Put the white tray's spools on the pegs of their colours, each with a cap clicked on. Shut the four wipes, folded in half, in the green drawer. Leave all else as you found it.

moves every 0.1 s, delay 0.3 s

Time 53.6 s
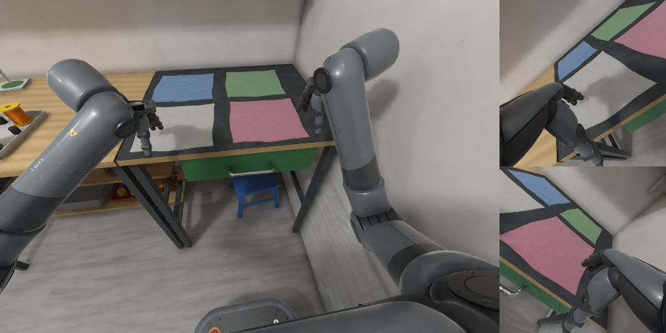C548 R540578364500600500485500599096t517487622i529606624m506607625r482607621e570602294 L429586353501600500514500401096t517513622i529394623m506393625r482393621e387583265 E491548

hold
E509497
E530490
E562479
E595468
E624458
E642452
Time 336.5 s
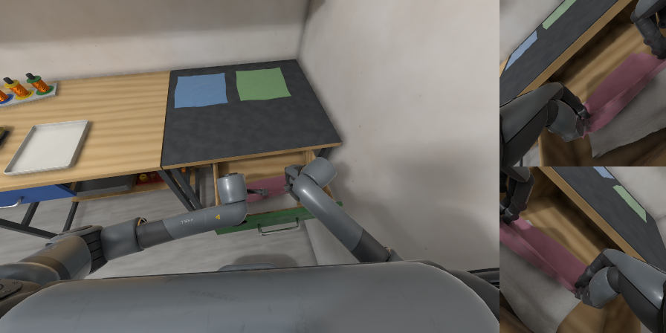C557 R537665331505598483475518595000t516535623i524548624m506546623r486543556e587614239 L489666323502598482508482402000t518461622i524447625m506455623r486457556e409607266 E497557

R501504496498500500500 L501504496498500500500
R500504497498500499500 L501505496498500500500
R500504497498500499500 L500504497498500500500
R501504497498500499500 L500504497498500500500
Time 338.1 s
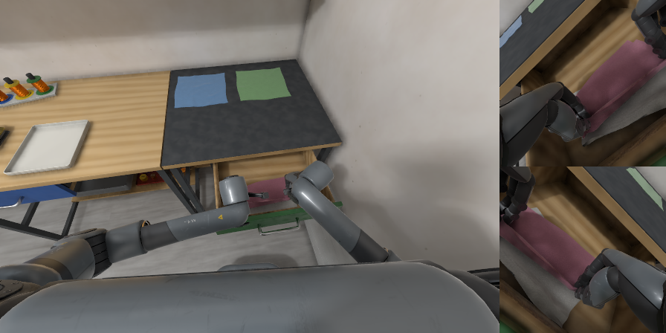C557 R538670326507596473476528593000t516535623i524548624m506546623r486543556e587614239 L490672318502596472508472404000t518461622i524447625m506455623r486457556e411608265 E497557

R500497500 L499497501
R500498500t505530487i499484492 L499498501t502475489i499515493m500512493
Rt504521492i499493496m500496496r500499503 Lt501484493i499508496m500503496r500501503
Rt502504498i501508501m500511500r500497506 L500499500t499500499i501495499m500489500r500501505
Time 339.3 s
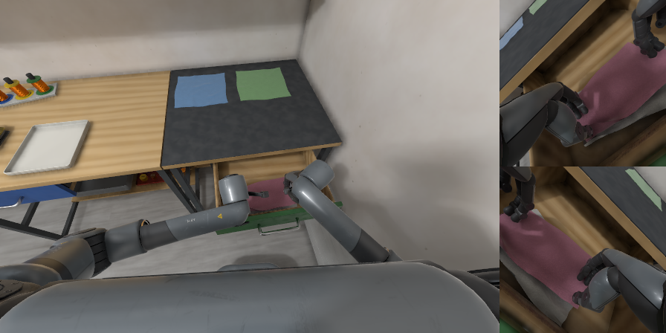C557 R538669326507596473476527593023t517527624i525567625m506567625r487540567e587614239 L490671318502596472508472404024t516473624i525433624m506433625r487460567e411608265 E497557

hold
R500496501498500499500m500501500 L500496500498500500500
R499491501497500499500t500498500i500501499 L500492500496501500500t500501500i500499500m500499500
R499486503495500499500 L500487501495501499500
R499483503494501498500t500498500i500502500m500502500 L500483502495500499500t500502500i500497500m500498500
R498482505 L499482504497500500500m500498500e499495509
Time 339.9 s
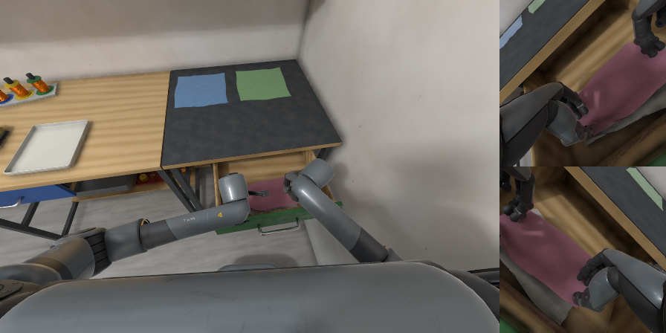C557 R538668326508596472476529593023t517528623i525566625m506566625r487540567e587614240 L489669318502596471508470405023t516473624i525434624m506434625r487460567e411608265 E497557

R498483506500500500500t500498500i500502500m500502500 L499482505t500502500m500498500
R499483507503500501500 L499483507503500501500
R499483508505500501500t500498500i500502500m500502500 L499483508505500501500t500502500i500498500m500498500
R499483508505500501500 L499484508505500500500
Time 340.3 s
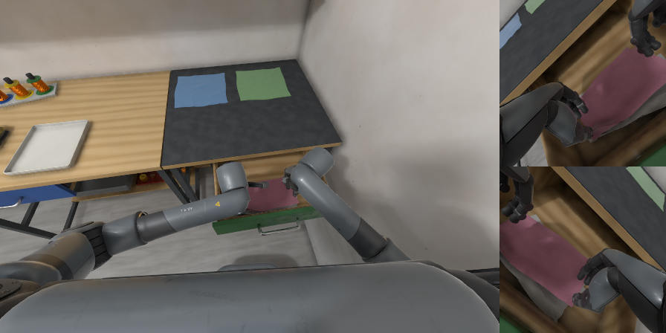C557 R538661328509594466477535591027t517525623i525568625m506568625r487540567e586614245 L489663319503594465507465406027t516475624i526431624m506432625r487460567e410607268 E497557

R498483508505500501500t500498500i500502500m500502500 L498484508506500500500t501502500i500498500m500498500
R498484508505500502500 L498484508506500500500
R498484508506500502500t500498500i500502500m500502500 L498484508505500501500t500502500i500499500m500498500
R499485508505500501500m500501500 L499484507505500501500m500499500
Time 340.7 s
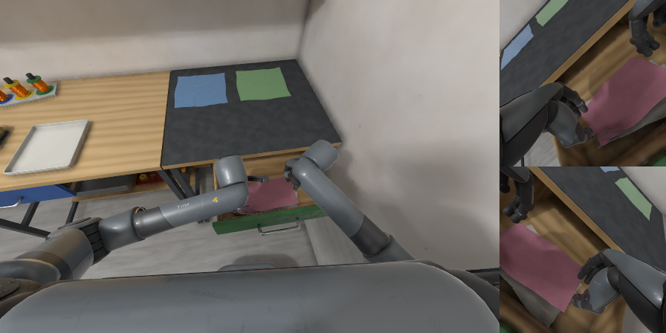C557 R537654331507596473477528593030t517524623i526570625m506570625r487540567e586614246 L489655323502596472507472404031t516477624i526429624m506430625r487460567e409605269 E497557

R499487507504500501500m500501500 L499486506505500500500i500499500m500499500
R499489506504500501500t500499500 L499490505504500500500t500501500
R499492504 L499493504
R500496501501500500500
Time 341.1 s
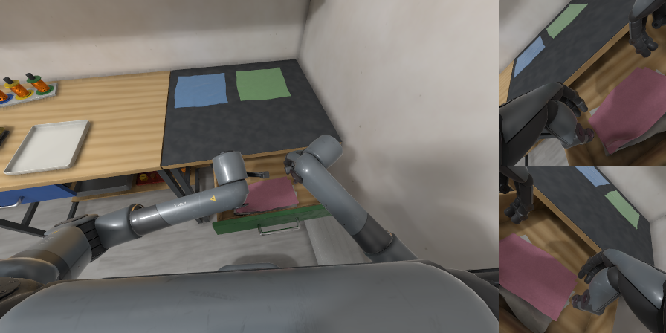C557 R536647335505598480476521595034t517522623i526572625m506572625r487540567e587613247 L488649326501598480507480402034t517478624i526428624m506428625r487460567e409604271 E497557

R500499500
L500500500
hold
R499499501t500498500i500502500m500502500 L499498500501500500500t500501500i500498500m500499500
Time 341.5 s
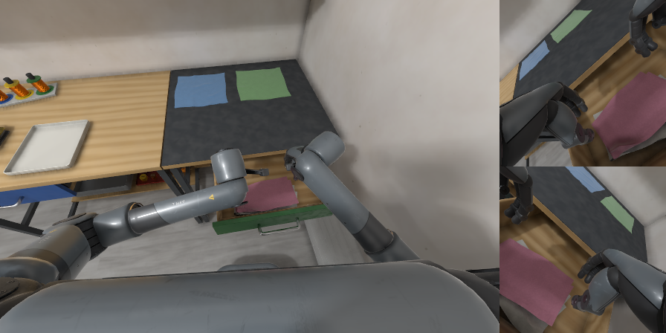C557 R536645336505598483476518596035t517521623i526572625m506572625r487540567e587613247 L488646328501598482507482402035t517479624i526428624m506428625r487460567e408603271 E497557

R497492503502499501500 L497492503502500500500e496495503
R494484507503499501500t500497500i500503500m500503500 L494484507504500501500t500503500i500497500m500497500
R490474511505500501500t500497500 L489473511505500501500t500503500m500497500
R485468516506500502500i500502500m500502500 L484468515506499500500i500498500
R478473520505500502500t500497500i500503500m500503500 L477473521506500500500t500503500i500497500m500497500
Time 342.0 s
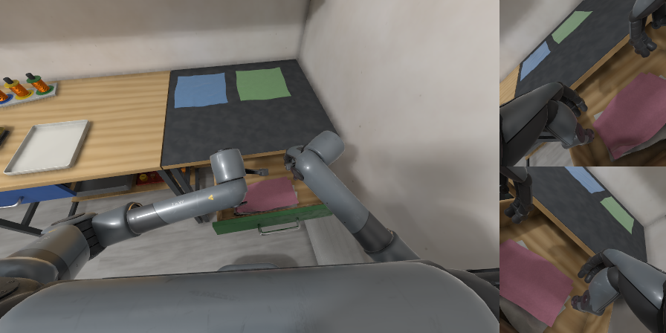C557 R535643337504599484476516596037t517520623i526574625m506574625r487540567e587613248 L487645328501599483507483402036t517479624i526426624m506427625r487460567e407602272 E497557

R472483524504500501500 L471484524505500501500
R468493526503500500500 L467493527t500502500
R466500527502500500500 L466499528501500500500e481485497
R465502527502500501500 L465502528501500500500t500501500
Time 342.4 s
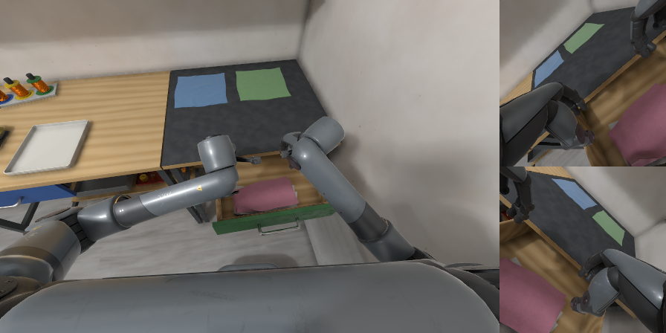C557 R529632344502600492475509596043t516517623i526576625m506576625r487540567e583613256 L481633335501600492508492401042t517482624i526424624m506424625r487460567e403598273 E497557

R465502527t500499500i500501500 L465502527m500499500
R466502526 L466502526501500500500
R466502526502501501500m500501500 L466502527502501500500t500501500i500499500
R466502526 L466502527
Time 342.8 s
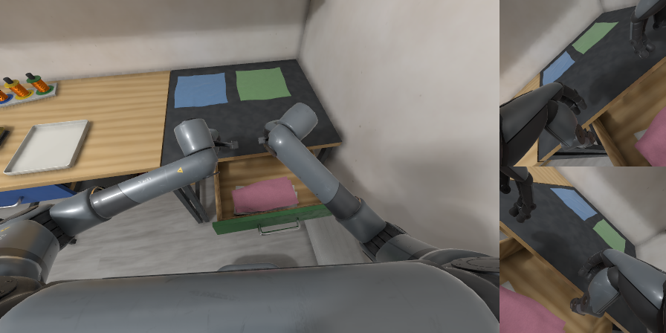C557 R515631355502600495475506597046t516516623i526578625m506578625r487540567e574613269 L466632347500600495508495400045t517484624i526422624m506422625r487460567e395592271 E497557

R466502527 L465502527
R465502526e477485526 L465501528501500500500
R465502526502500501500e485478530 L465501528e494489503
R465501527e488472532 L466501527502500500500e496489505
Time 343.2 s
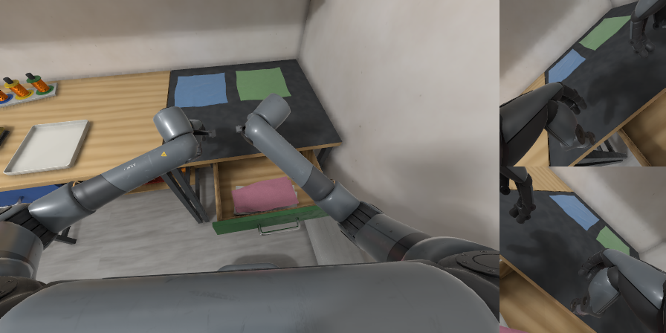C557 R500631367501600496476504597047t516515623i526579625m506579625r487540567e563609280 L452633359500600496507496400047t516485624i526422624m506421625r487460567e391588270 E497557

R466501527502500501500t500499500i500501500e485469531 L466502527t500501500i500499500m500499500
R465501526e480468528 L466502527
R467502526m500501500e472471522 L466501527501500501500
R469502525502501501500e466475514 L469501525
